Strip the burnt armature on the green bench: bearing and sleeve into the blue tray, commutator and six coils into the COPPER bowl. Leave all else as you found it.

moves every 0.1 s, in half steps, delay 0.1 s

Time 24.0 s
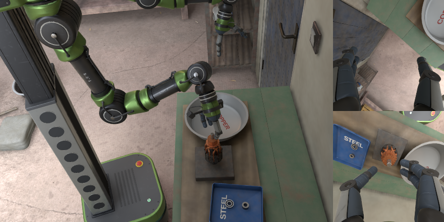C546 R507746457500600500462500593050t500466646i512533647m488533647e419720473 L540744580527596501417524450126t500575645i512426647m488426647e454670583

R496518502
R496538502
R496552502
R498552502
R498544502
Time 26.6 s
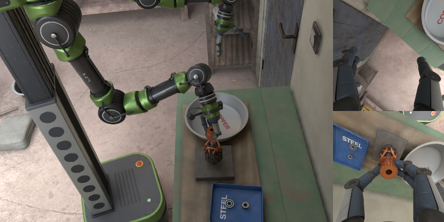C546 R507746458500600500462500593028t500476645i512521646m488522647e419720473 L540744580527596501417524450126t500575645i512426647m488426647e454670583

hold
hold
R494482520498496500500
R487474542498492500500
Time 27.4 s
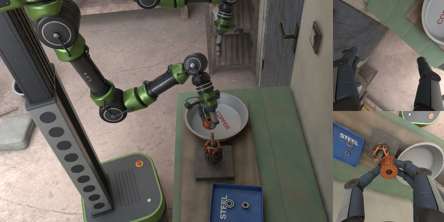C546 R505746470500600498456502590028t500477645i512521647m488522647e416720475 L540744580527596501417524450126t500575645i512426647m488426647e454670583

R492594582502492500500
R493598576502492500500
R495600574502492500500
R495602570502492498500
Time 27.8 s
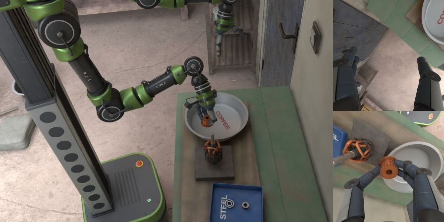C546 R504763485500600498452502587028t500477645i512521647m488522647e413721477 L540744580527596501417524450126t500575645i512426647m488426647e454670583

R495604568504494498500
R495604564504494498500
R495598556504494500500
R495590544
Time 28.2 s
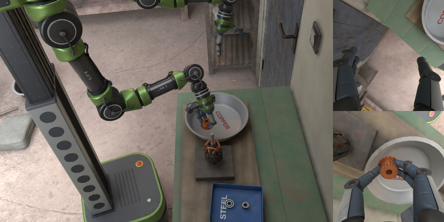C546 R503782497500600499448501586028t500477645i512521647m488522647e415720479 L540744580527596501417524450126t500575645i512426647m488426647e454671583

R493572528
R496554516
R496538506
R498530500t500516494i500487495m500485495
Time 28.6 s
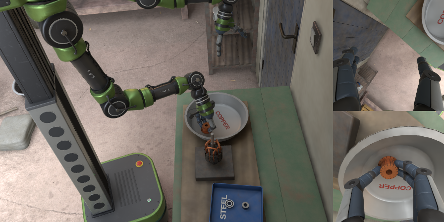C546 R503795502500600500447500585028t500477645i512521647m488522647e417720481 L540744580527596501417524450126t500575645i512426647m488426647e454671583

Rt500506499i500495499m500495499
R498506500t500499500i500501500m500501500
R498500500t500498500i500502500m500502500
Rt500498500i500504500m500503500
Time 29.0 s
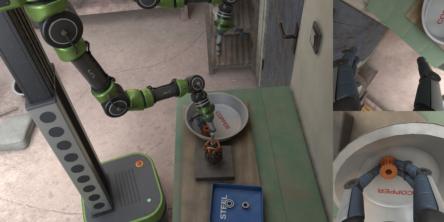C546 R503798502500600500447500585031t500474645i512522647m488523647e418720481 L540744580527596501417524450126t500575645i512426647m488426647e454671583

Rt500497500i500504500m500504500
Rt500495500i500506500m500505500
Rt500496500
Rt500499500
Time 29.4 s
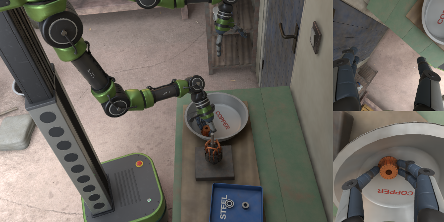C546 R503799502500600500447500585041t500470645i512528647m488528647e418720481 L540744580527596501417524450126t500575645i512426647m488426647e454670583

hold
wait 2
R498476500
R494452496502500500500t500504500i500496500m500495499
R486422484508508504500t500512500i500488500m500487499
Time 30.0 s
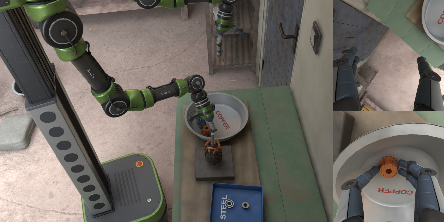C546 R503795502500600500447500585041t500471645i512528647m488529647e417720480 L540744580527596501417524450126t500575645i512426647m488426647e454670583

R475408468514516510500i500488500
R467404453522524512500t500512500i500488500m500488500
R461410439526528514500t500503499i500497499m500498499
R459416429528530515500t500510496i500492497m500493497
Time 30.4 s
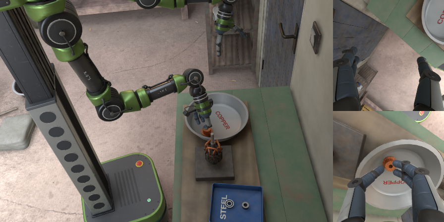C546 R498779494495599512458487590015t500484645i512516647m488516646e411721476 L540744580527596501417524450126t500575645i512426647m488426647e454670583

R460420419530532515500t500501500i500498500m500499500
R462426411530532513500t500507498i500493498m500494499
R464432405530532511500t500512495i500490496m500490497
R470440401530532509500t500498501i500501501m500502501
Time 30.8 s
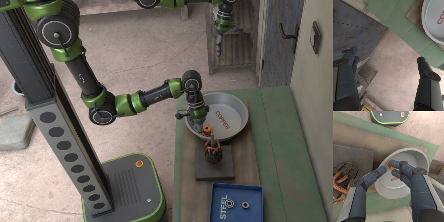C546 R491766479491594532478467592001t500491642i512509644m488510644e407721473 L540744580527596501417524450126t500575645i512426647m488426647e454670583

R476448402530532507500t500502500i500498500m500498500
R486458402530532505500t500491504i500506503m500505503
R496466404532530503500t500500501i500500501m500499500
R506478410532530499500t500496502i500503501m500502501
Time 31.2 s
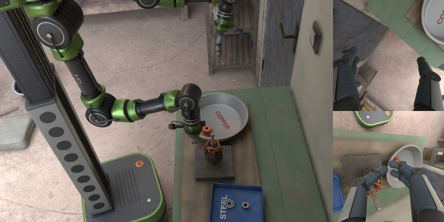C546 R489758462497586551497449586006t500488644i512511646m488511646e408721470 L540744580527596501417524450126t500575645i512426647m488426647e454670583

R516488416532530499500i500502501
R525500428530530497500
R535508441530530495500
R541516455530530493500
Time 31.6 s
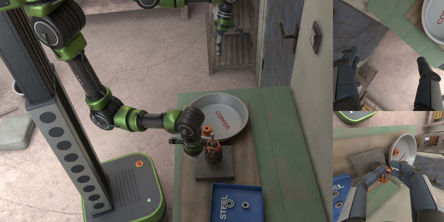C546 R493757449509574567511433573008t500487645i512512647m488512646e415720465 L540744580527596501417524450126t500575645i512426647m488426647e454670583

R543522467528530493500
R536526485522524494500
R530524499514516494500
R520520508508510496500
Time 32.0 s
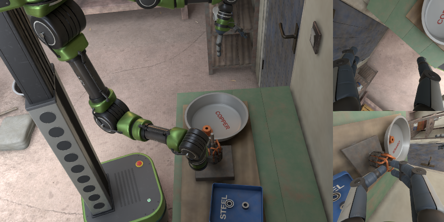C546 R501761445522563575518422560008t500487645i512512647m488512646e419719461 L540744580527596501417524450126t500575645i512426647m488426647e454670583

R514514508
R506508506
hold
hold
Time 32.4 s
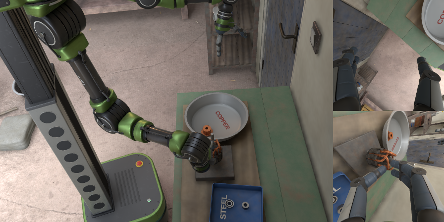C546 R503763446524561575519421558008t500487645i512512647m488512646e419719461 L540744580527596501417524450126t500575645i512426647m488426647e454670583

hold
R504506510498498500500
R508514518
R510518524
R508516522
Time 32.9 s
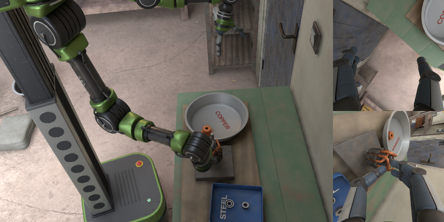C546 R504765449524562575518421559008t500487645i512512647m488512646e420719461 L540744580527596501417524450126t500575645i512426647m488426647e454670583

R506512520
R504510516
R500508512
R500504508t500503501i500496500m500497501
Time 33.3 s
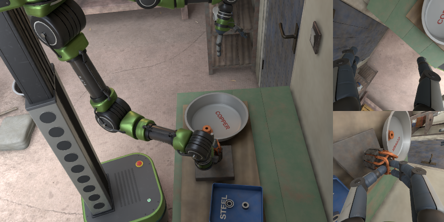C546 R505767451524562575518422559008t500488645i512512647m488512646e420719462 L540744580527596501417524450126t500575645i512426647m488426647e454670583

R500502506t500503501i500495500m500496501
R500500504t500504500i500495500m500495500
Rt500499500i500497500m500494500
Rt500504498i500496498m500496498
Rt500513494i500490495m500490495
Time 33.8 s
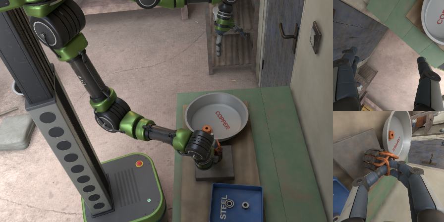C546 R505768452524562575519422559003t500489646i512509647m488509648e420719462 L540744580527596501417524450126t500575645i512426647m488426647e454670583

R500500504t500521489i500484492m500485492
Rt500522488i500483492m500484492
Rt500521489i500484492
R498490502
